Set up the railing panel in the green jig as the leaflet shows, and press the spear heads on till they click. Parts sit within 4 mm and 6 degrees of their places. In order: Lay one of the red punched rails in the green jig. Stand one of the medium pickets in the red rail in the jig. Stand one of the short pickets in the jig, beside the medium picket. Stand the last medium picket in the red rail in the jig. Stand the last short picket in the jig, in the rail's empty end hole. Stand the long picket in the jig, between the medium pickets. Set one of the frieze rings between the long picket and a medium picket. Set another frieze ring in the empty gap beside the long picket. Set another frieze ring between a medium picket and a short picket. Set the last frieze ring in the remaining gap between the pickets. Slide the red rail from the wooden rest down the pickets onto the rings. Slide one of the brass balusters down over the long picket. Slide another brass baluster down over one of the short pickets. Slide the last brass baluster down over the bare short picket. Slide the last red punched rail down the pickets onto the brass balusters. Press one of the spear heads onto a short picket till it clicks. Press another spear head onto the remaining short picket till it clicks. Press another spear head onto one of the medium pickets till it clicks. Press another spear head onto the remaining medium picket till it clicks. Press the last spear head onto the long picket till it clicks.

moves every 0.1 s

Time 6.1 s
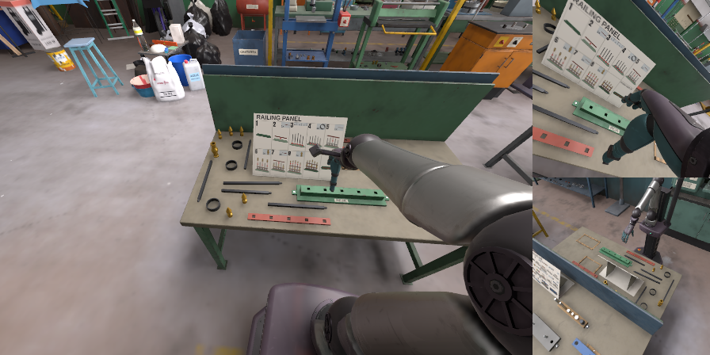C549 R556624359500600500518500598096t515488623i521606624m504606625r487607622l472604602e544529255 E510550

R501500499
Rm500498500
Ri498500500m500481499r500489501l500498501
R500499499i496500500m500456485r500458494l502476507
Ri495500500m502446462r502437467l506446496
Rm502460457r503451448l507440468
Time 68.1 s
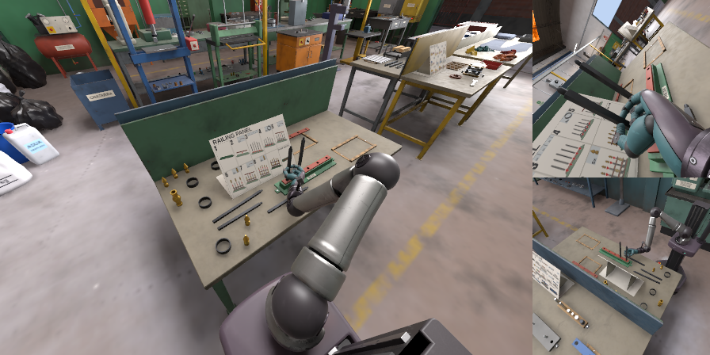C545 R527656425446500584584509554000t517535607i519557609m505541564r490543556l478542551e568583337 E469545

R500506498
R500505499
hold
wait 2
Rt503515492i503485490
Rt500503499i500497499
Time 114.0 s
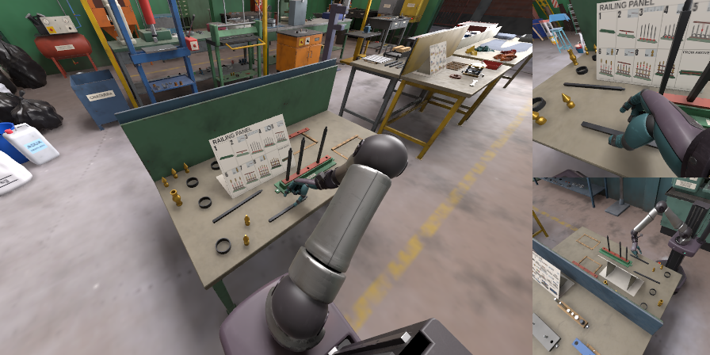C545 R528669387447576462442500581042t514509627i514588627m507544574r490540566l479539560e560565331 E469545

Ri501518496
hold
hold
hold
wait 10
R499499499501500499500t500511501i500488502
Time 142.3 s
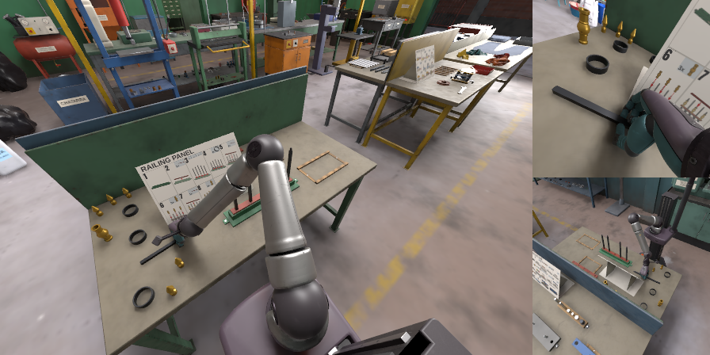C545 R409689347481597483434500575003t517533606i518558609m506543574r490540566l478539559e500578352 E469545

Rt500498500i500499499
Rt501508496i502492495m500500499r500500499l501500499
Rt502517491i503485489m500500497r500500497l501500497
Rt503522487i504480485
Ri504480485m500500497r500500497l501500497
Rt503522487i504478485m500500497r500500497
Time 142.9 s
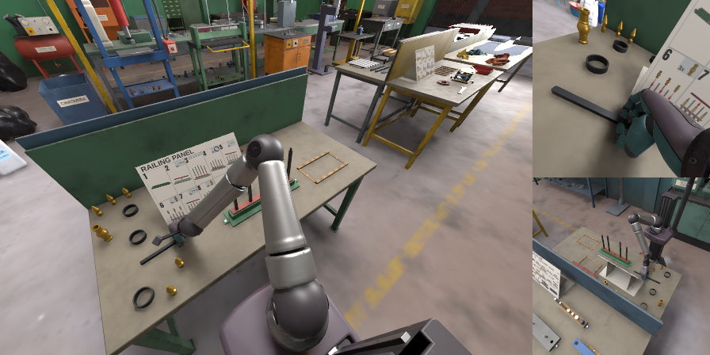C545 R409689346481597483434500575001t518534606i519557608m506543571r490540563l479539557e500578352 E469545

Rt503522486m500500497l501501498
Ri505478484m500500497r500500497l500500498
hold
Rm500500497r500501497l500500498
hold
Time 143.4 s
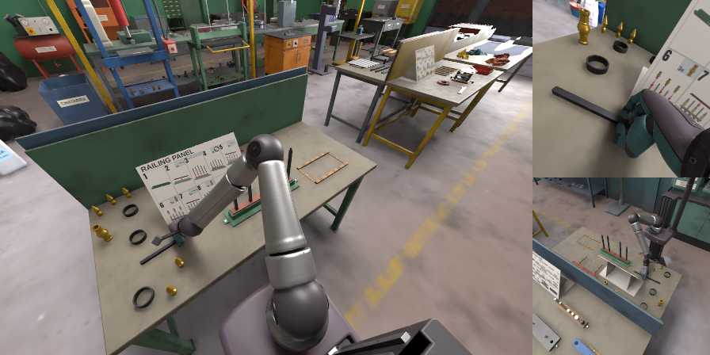C545 R409689346481597483434500575001t517534606i518557609m507543566r490541558l479540553e500578352 E469545

R501497500m500500497l500501498
R501493500m500501498r499501498
R501484500
R501473499
R501469499i505478482m500501499r500502499l500501499
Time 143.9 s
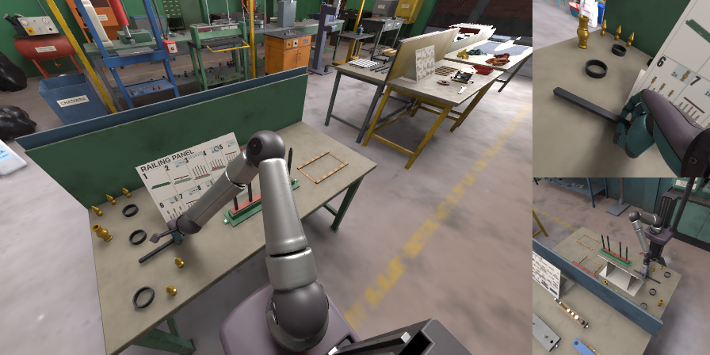C545 R409685346481597483434500576001t517535607i518557609m507544563r490542556l478541551e501574349 E469545

R501472499
R501481499
hold
hold
hold
Rm499495501
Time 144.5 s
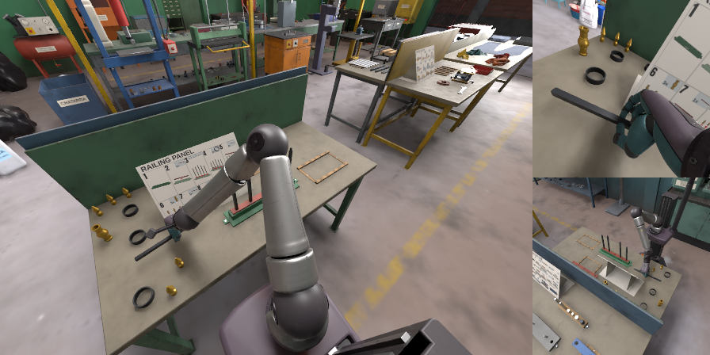C545 R409678346481597483434500575001t517535607i519557609m507545563r490543555l478542550e502567345 E469545

hold
hold
hold
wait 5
R503494501501499500500
R505489503502497500500
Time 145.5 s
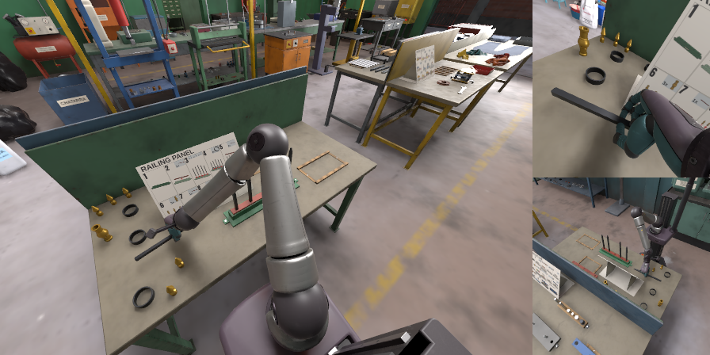C545 R409678346481597483434500575000t517535607i519557609m506540564r490543555l478542550e502567345 E469545

R510479505503494501500
R516470507504490501500e517470478
R523459511506487501500e522459466
R529451515507484502500e524452453
R534445517509482503500e528452447
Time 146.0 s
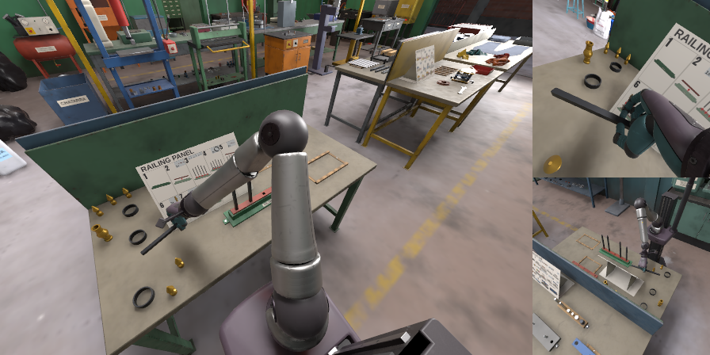C545 R416665350482598487424494565000t517535607i519557609m506540564r490543555l478542550e510554334 E469545

R538444519510481504500e531458447
R542444520511482504500e536467452
R544446520512482505500e539476458
R546448521512483506500e540483462
R547450521513483506500e537487464
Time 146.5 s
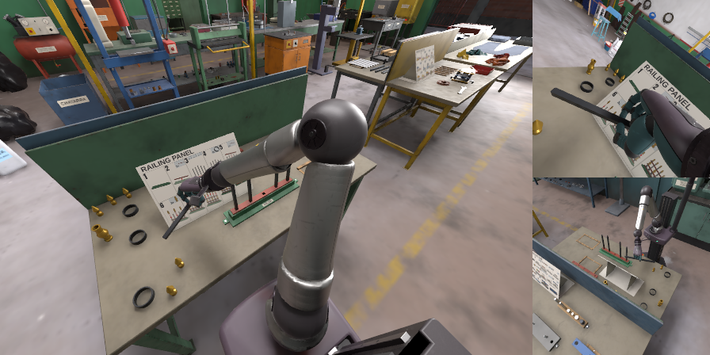C545 R434640360476597500410478537000t517535607i519557609m506540564r490543555l478542550e525540314 E469545

R549452522514484507500e532490465
R550453523516485507500e527492467
R552456523517485507500e523494470
R554458523518485506500e520497474
R556462523519486506500
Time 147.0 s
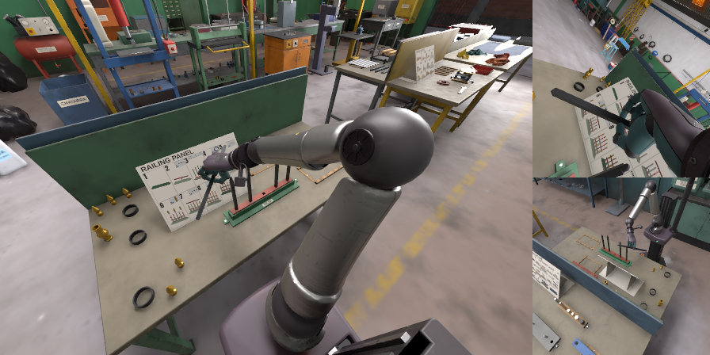C545 R455620371466592517407464509000t517535607i519557609m506540564r490543555l478542550e537536300 E469545

R558464524521486506500
R560469524523486505500
R562474525525486503500e527507495
R562482525528486502500e533511500
R561489526530486501500e539516505
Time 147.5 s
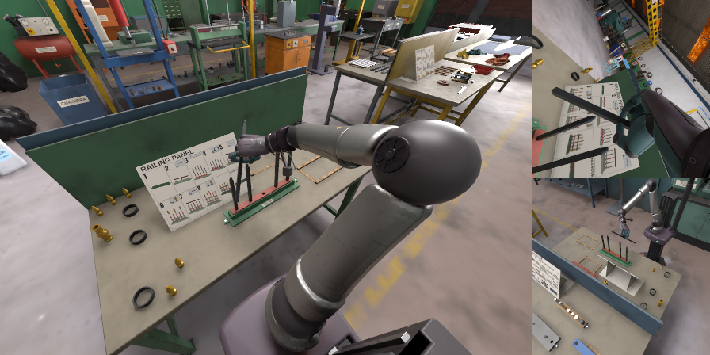C545 R480609382455580540411462476000t518535607i519557609m506540564r490543555l478542550e546538295 E469545

R556501527532486500500
R549512527534487500500
R538526528536488500500
R526537528536489501500e552544527
R514546526534491501500e551552531
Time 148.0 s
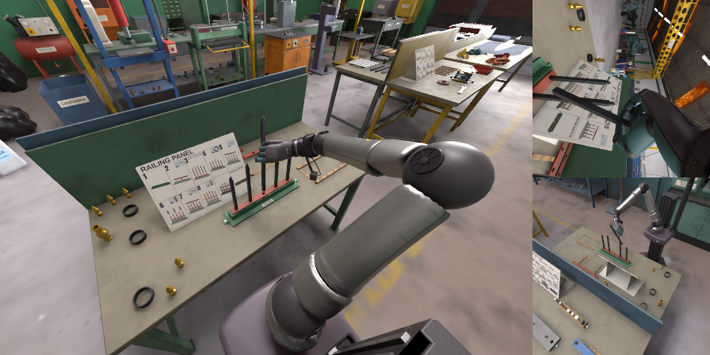C545 R497615394446555564417480447000t518535607i519557609m506540564r490543555l478542550e566550302 E469545

R504550524531493502500
R498548518525496503500
R495544513518498503500
R495535507511499502500
R497526503e511525513
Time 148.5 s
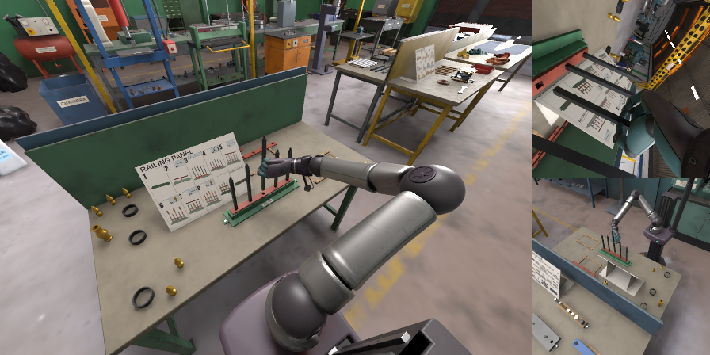C545 R496635403440527575422497438000t518535607i519557609m506540564r490543555l478542550e581572314 E469545

R498516500
R500509499
R500504498
hold
hold
hold
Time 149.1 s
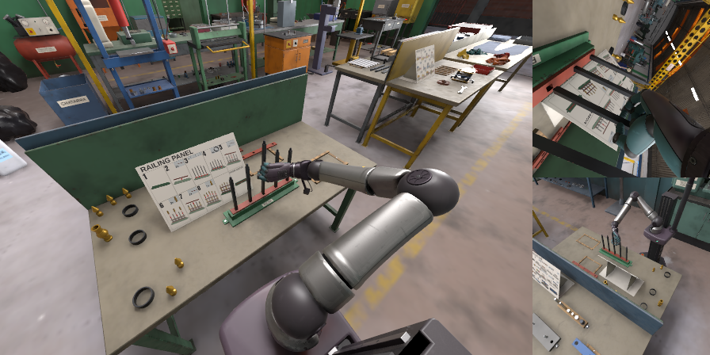C545 R496639403440527575422498438000t518535607i519557609m506540564r490543555l478542550e583576316 E469545

hold
hold
R499498498
R498498498
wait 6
R501500499
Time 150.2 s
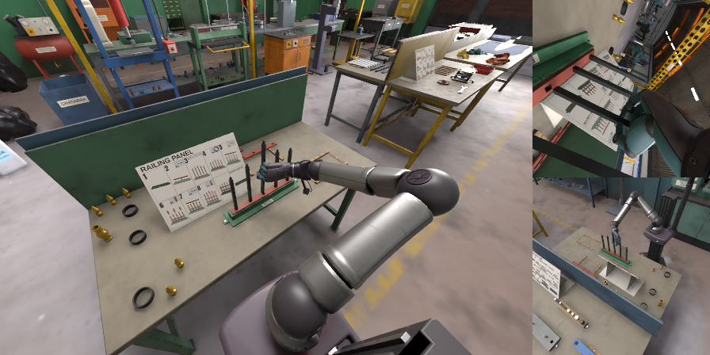C545 R496639403440527575422498438000t518535607i519557609m506540564r490543555l478542550e583576316 E469545

R503501499
R505502499500499500500
R504502499
R502503499
R500504499
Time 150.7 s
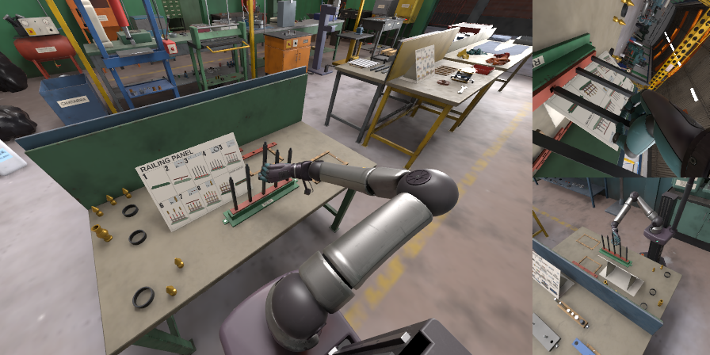C545 R497640403439527574422498437000t518535607i519557609m506540564r490543555l478542550e583576316 E469545

R500505499
R498505498501500499500
R497504498502500497500e496497502
R496504497502500497500e494494503
R497504497e493493503
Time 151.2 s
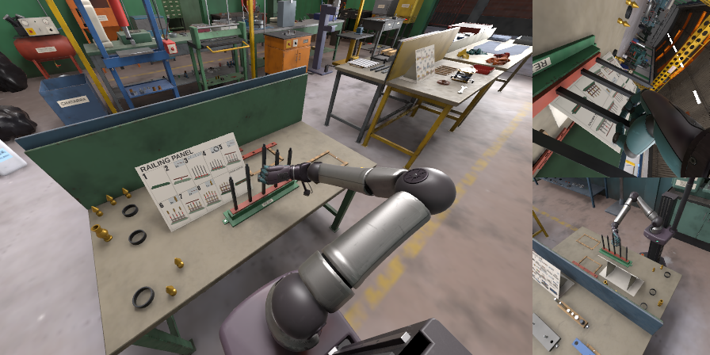C545 R496643402440527575422501437000t518535607i519557609m506540564r490543555l478542550e582576317 E469545

R498505497501500499500e495496504
R499506498e498500503
R500506498
R500506499
R500506499
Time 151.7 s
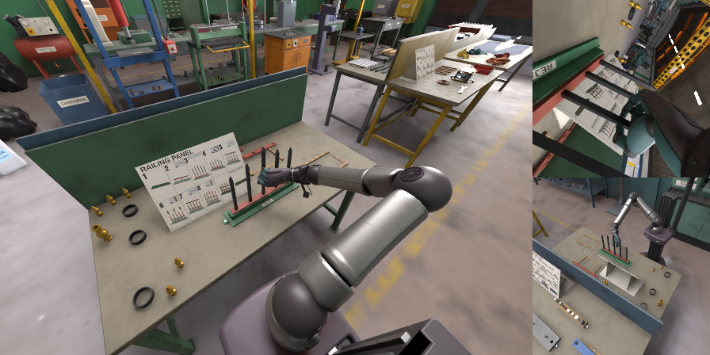C545 R496646402440527575422502437000t518535607i519557609m506540564r490543555l478542550e582576318 E469545

R500506499
R500506498
R500506498
R499506499
R499506499
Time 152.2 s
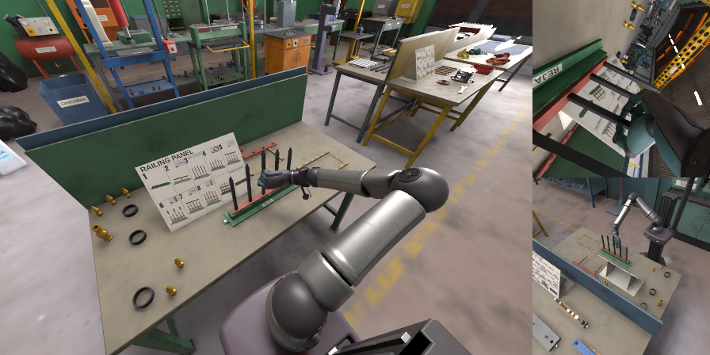C545 R496649402440527575422501437000t518535607i519557609m506540564r490543555l478542550e582579320 E469545

R499506499
hold
hold
hold
R500500499t502519488i503481485
Rt501508496i502491495
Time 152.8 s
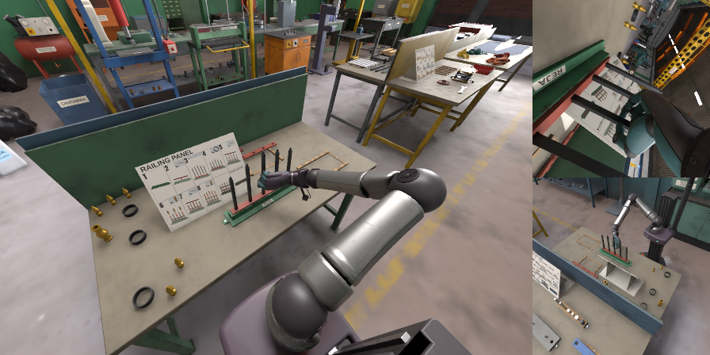C545 R496650402440527575422502437000t518535607i519557609m506540564r490543555l478542550e582580320 E469545

Rt500499500i500501500
Rt499497500i499503500
Rt500494502i499505500
Rt499491501i498511499m500501504r500498504l501498502
Rt499495500i498508499m501501506l501498505
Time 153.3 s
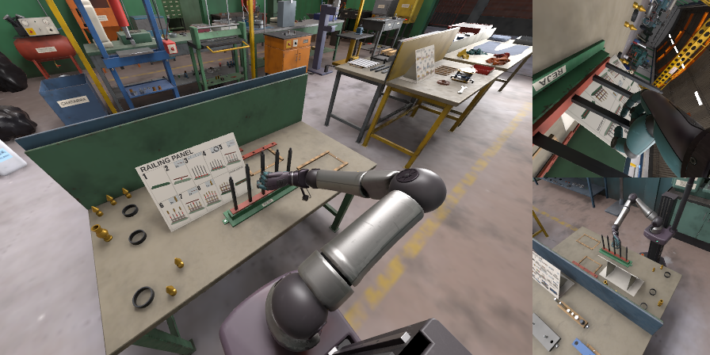C545 R496650402440527575422502437012t518527608i518566609m506541566r490542558l478540552e582580321 E469545

Rt499499498i498504499m501501506r500498507l500499504
Rm500501505r500500504l500499506
Rm500502505r500500504
Rr500500502
Rr500500502l501500502
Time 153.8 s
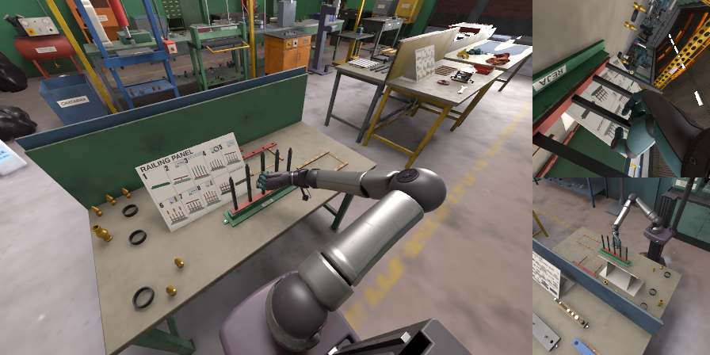C545 R496650402440527575422502437013t517527606i517567608m506543574r490541564l478539559e582580321 E469545

Rm500501501
Rr500499501
Rr500499501
hold
R501498497i500499500
R504497494
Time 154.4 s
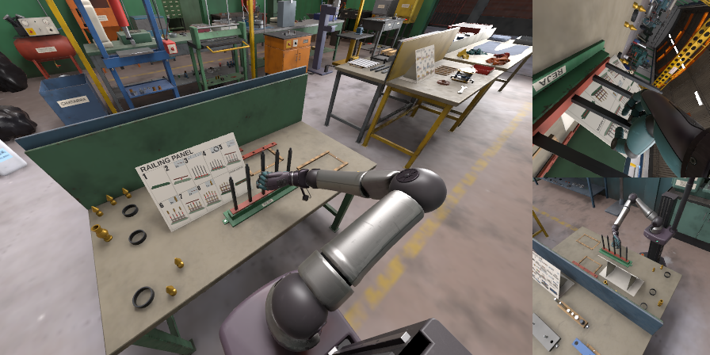C545 R496650402440527575422502437013t517527606i517567608m506544574r490540566l479539560e582580320 E469545

R508495488
R513493482e507491481
R517490478e504484477
R518487476e499477477
R515488480e495477482
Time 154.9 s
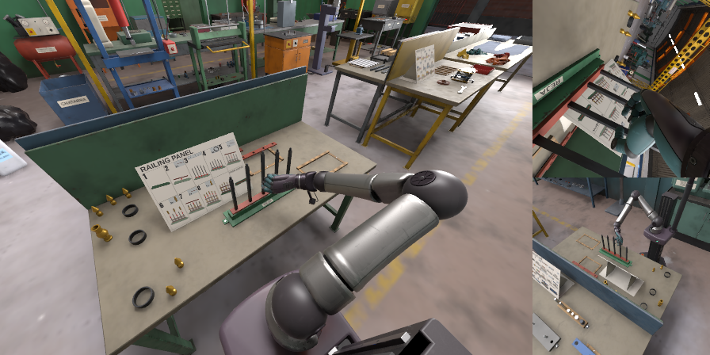C545 R502647394440527575422502437013t517527606i517567608m506544574r490540566l479539560e583575313 E469545

R510490485
R505494492
hold
R501499499
hold
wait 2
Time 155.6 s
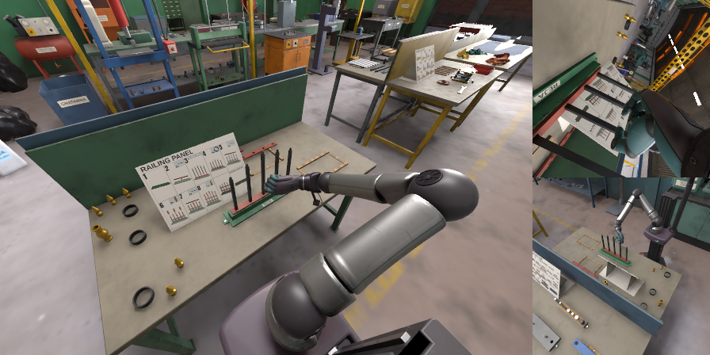C545 R505645392440527575422502437013t517527606i517567608m506544574r490540566l479539560e582570310 E469545

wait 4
Rt500500501i500500501
Rt501496506i500506507m500500506
Rt501485515i500518515m499504524
Rt500472517i503531515m499528544
Rt500469510i504531507m499552541
Rt498476501i506518500m501549523
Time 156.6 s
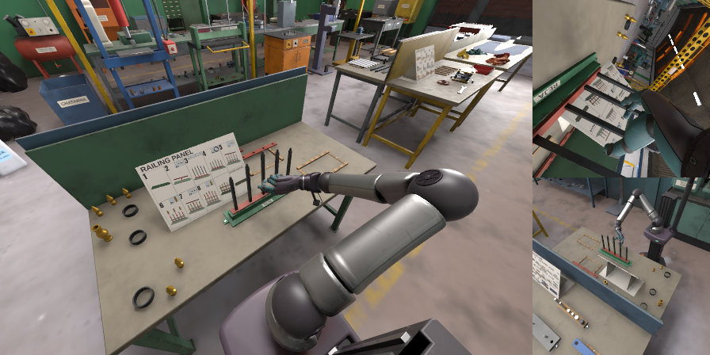C545 R505645392440527575422502437082t518496625i520603625m505581624r490540566l479539560e582570310 E469545

Rt498488499i504506499m502532505
Rt498495499m501517500
Ri501502499
hold
hold
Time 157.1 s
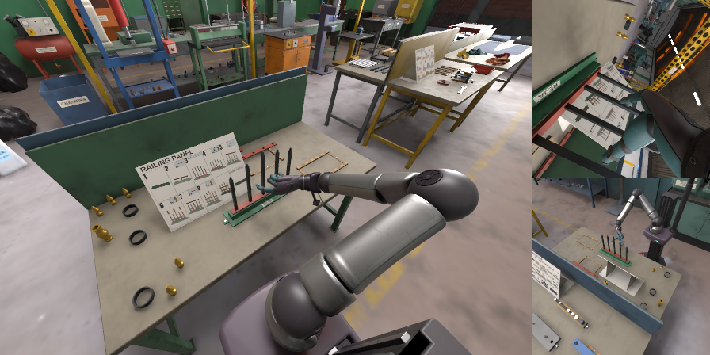C545 R505645392440527575422502437096t515488623i523602625m506606625r490540566l479539560e582570310 E469545

R498497497499500500500t500508501i500493500m500491500
R496494493498500501500t500512501i501491500m500488500
R492489486495500503500t500515501i500491500m500488500
R488485479492501505500t500513500i500491499m500488500
R480483471489501508500t499513500i500490500m500488500
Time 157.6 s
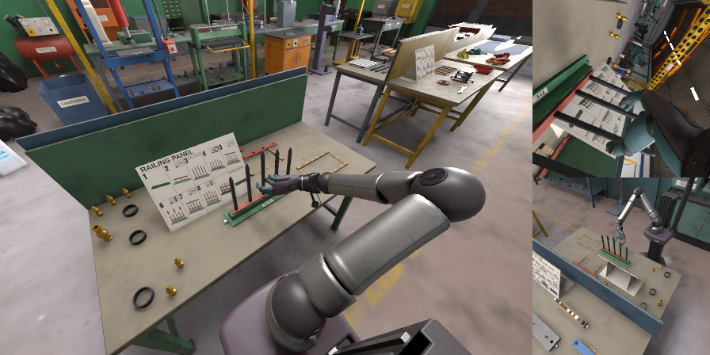C545 R502641387439530574422494438068t515506624i523588625m506589625r490540566l479539560e581567307 E469545

R473483465485502512500t500513500i500489500m500488500e500492485
R463486461481502515500t500512500i500488500m500488500e505500490
R456492460478503518500t500510500i500489500m500488500
R449500462477503519500t500509500i500488500m500488500
R444507465476504519500t500509500i500487500m500488500
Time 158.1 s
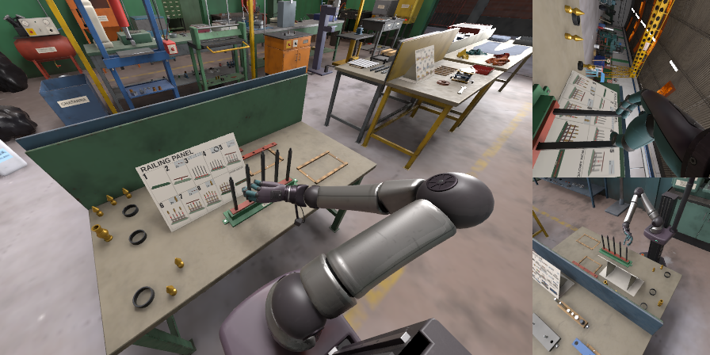C545 R484638371434535567425459448032t515523624i524570626m506569625r490540566l479539560e583568305 E469545

R441513470476504517500t500509500i500494500m500495500e515549533
R439517474476505514500t500503500i500495500m500495500e513561540
R437519478476505511500t500504500
R436519480477505508500t500506499i500495499m500496499l500500499
R436518481477506504500t500502500i500499500m500499500l500501500e481555556
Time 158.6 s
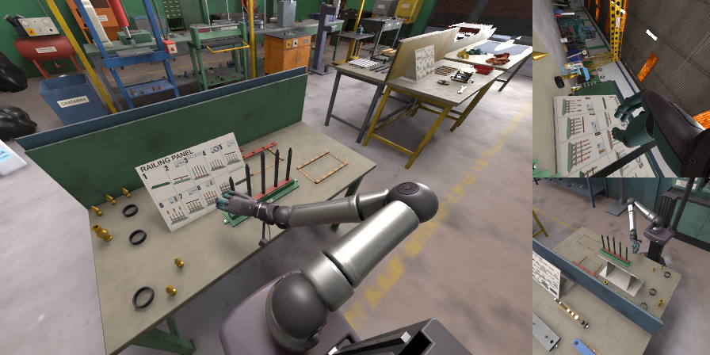C545 R458645361432545558433431474015t515532624i524561625m506562625r490540566l479539559e587593322 E469545

R437516482478506501500e459528561
R436515483478507497500e430489566
R434515486478508494500i500501500
R432514488477511490500
R431512489477513488500l500499500
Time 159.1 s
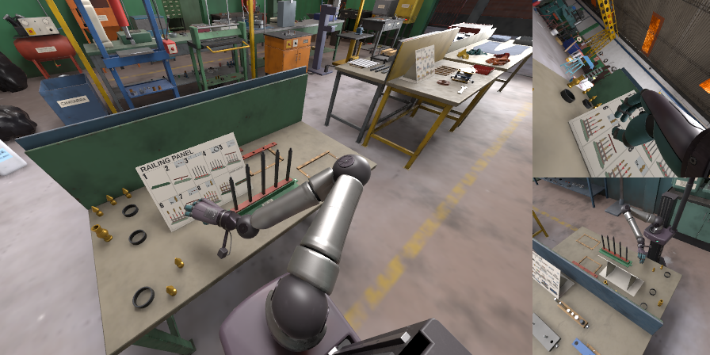C545 R430653354441567545427432506017t515531625i524563626m506562625r490540566l479540560e559592348 E469545

R430510489477515485500
R429508488478516484500e386449502
R428508489478518482500e389453487
R428509489478519481500e393458473
R429511490477521481500
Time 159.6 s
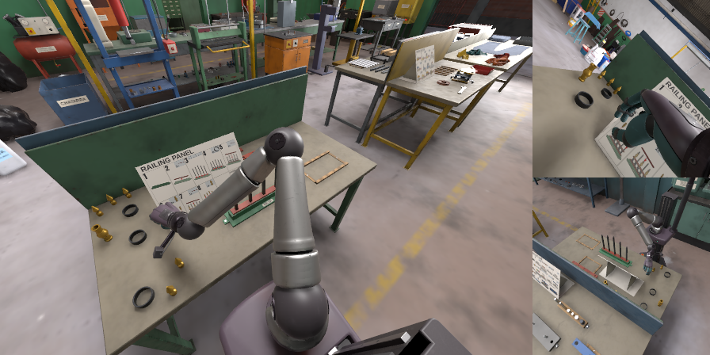C545 R402660349471591528420461544017t515531625i524563626m506562625r490540566l479539560e512572350 E469545

R430513490478523483500
R436517490480523485500e418509476
R443521491482521487500e429528486
R454524493485518489500
R465523495488515492500
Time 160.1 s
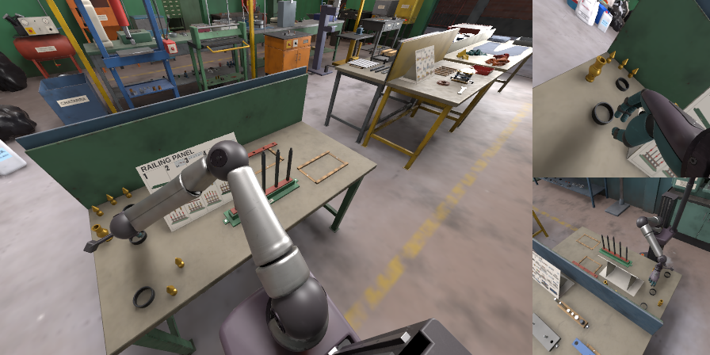C545 R379668346495600508432491572017t515531625i524563626m506562625r490540566l479539560e478576341 E469545

R477519497492511495500
R486513499495508497500
R493507499
hold
hold
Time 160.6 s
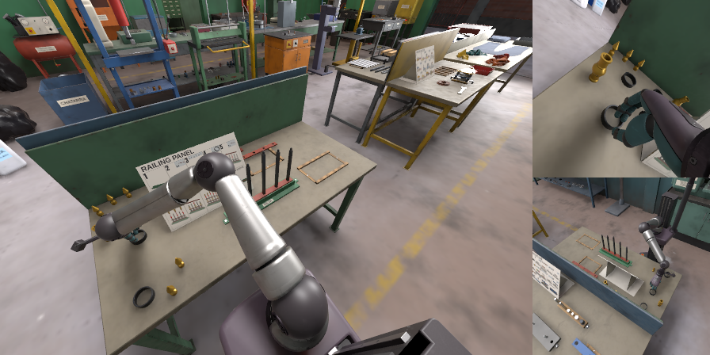C545 R372674344501600500440500580017t515531625i524563626m506562625r490540566l479539560e469583339 E469545

hold
hold
hold
R502498500
R502498501
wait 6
R502505499
